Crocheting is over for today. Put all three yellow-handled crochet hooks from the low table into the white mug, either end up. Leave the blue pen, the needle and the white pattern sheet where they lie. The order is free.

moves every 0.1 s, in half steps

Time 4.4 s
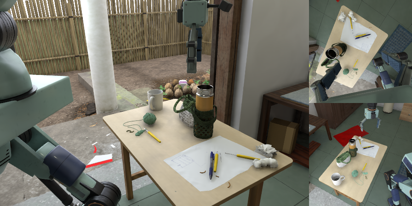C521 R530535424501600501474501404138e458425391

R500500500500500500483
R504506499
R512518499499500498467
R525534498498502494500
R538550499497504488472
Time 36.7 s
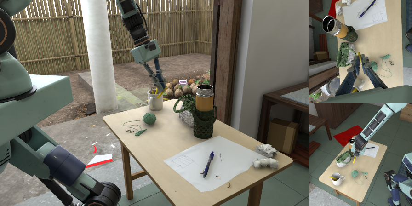C521 R504566479538592492430523433008e458439424

R479480587478472488500
R480480588479472487500e481542561
R484480590478472486500e481548561
R486480591478472486500
R489484592479472487500
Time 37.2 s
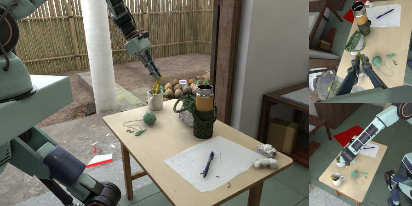C521 R499561503551585484452513413008e452451441

R492486589479474487500
R497490589479474487500
R497494586479474487500
R500502572486480490500
R501508559493488493500
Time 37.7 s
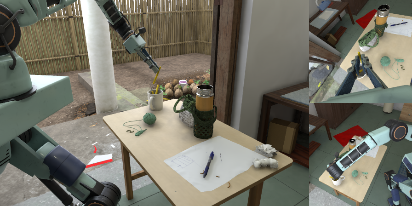C521 R498559523561577482471501404008e444470456

R505514540497494495500
R503518522
R501510509
hold
R501500502
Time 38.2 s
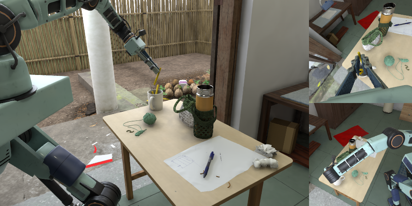C521 R498562529563575482473500404008e441479460

hold
R500502500
R499508503
R499516506
R496532508
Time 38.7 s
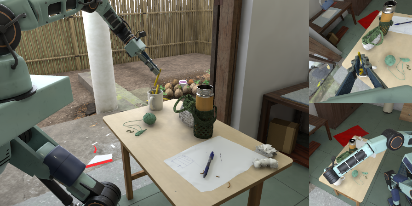C521 R498565530563575482473500404008e441481461

R491546508
R487560509
R486568507
R487566506
R489558505
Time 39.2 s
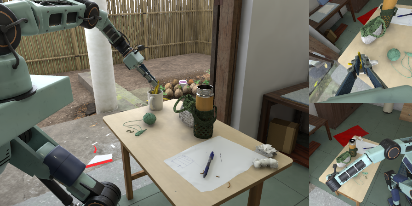C521 R495581532563575482473500404008e438494464

R491546504
R492536503
R494526502
R496516501
R498508501
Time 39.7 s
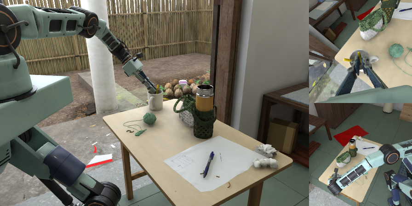C521 R493589532563575482473500404008e436502465

hold
hold
hold
R500500500500500500511
hold
hold
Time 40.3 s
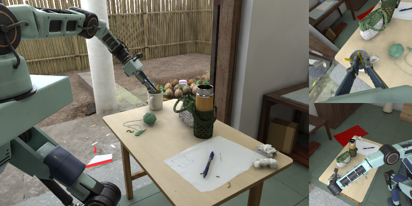C521 R493589533563575482473500404018e435502465

hold
hold
hold
R498488501
R494474502
R488454503
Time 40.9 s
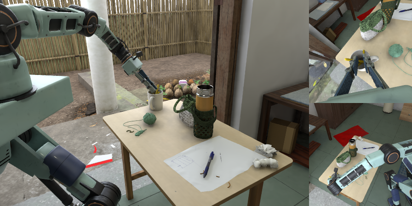C521 R493586533564575483473500404019e435500465

R481440503500500500540e504446495
R476420507500500500540
R474412508500500500540
R473414506498500501540
R474422505498500501528
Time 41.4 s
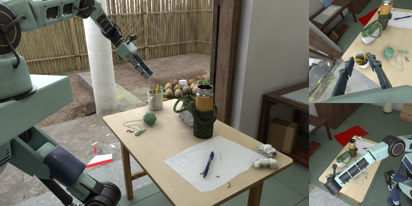C521 R486565535564575483474500403056e434484464

R479438504
R483450504
R489466502
R492480503
R497492502
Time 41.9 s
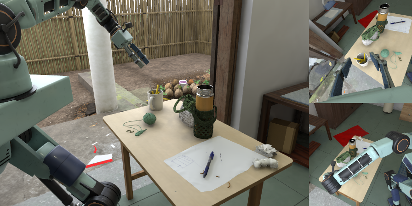C521 R482553535563575483474500403070e432478463

hold
R500500500
hold
hold
hold
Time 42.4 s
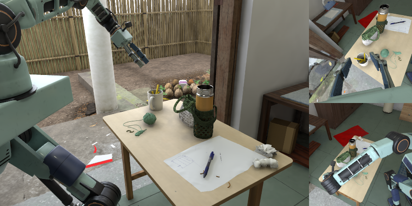C521 R482553536563575483474500404070e432478463

hold
hold
hold
hold
hold
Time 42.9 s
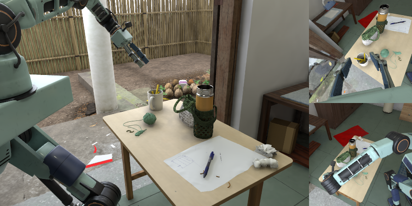C521 R482553536563575483474500404070e432478463

done
